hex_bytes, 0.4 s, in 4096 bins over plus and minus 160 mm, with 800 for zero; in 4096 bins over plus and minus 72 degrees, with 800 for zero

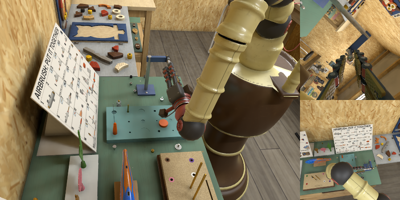R 136 543 748, -15 0 99, -73 -68 -11, 21. Base. Camera 713, 7 68 73, 100 -10 0

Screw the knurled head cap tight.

8038098077FC7FF728ED8800800800
